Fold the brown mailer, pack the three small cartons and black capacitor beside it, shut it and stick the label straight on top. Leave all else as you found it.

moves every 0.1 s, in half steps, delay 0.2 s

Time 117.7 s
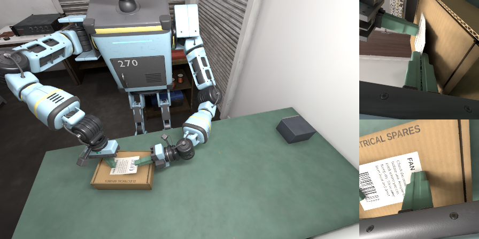C547 R430657329513598486401514501000e363566368 L453654330404520480520598499000e537630410

hold
L500500498
hold
hold
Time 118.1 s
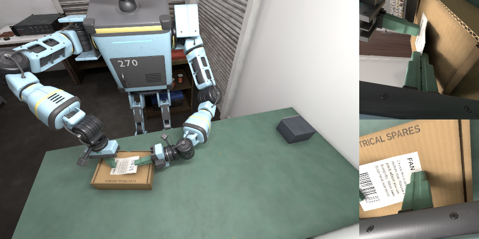C547 R430657329513598486401514501000e363566368 L453654330404520480520598499000e537630410

hold
L500498496
hold
hold
hold
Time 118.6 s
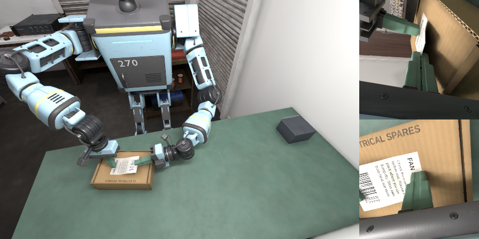C547 R430657329513598486401514501000e363566368 L453654330404520480520598499000e537630410

L500500496502500500510
R500510498 L500500496502500500509
hold
hold
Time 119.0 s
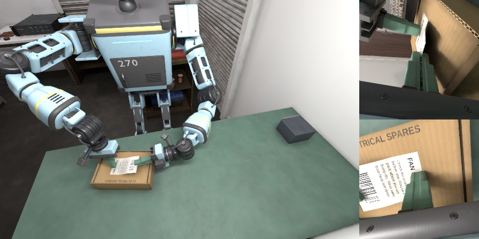C547 R430657329513598486401514501000e363566368 L453654330404520480520598500008e537629409

L520500498
L554496499500502498500
L576494499502508492500
L570494499504516486500
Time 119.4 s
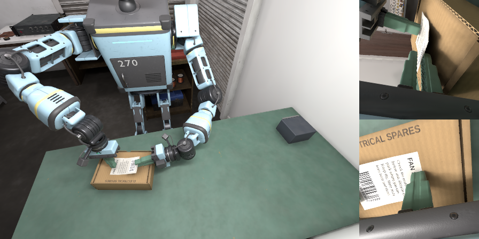C547 R430657329513598486401514501000e363566368 L458653330404521481521598500008e540629410

L558498497506522482500
L554502497508524480500
L540520499506520484500
L518552498504512490500
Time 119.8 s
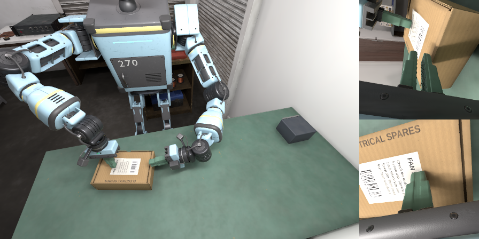C547 R430657329513598486401514501000e363566368 L472652330406533496533595500008e544620404

L498558500
L484532500
R506510498 L484508498500500498500
R516510498
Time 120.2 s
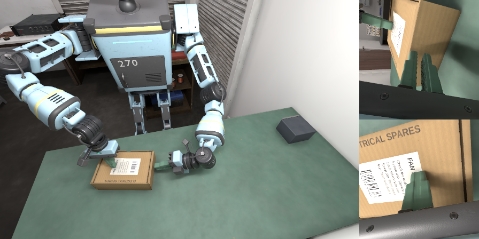C547 R430657329513598486401514501000e363566368 L473661330407537501537593500008e538620401

R534510499 L498500498
R552510501
R566510501
R568510501e552510491
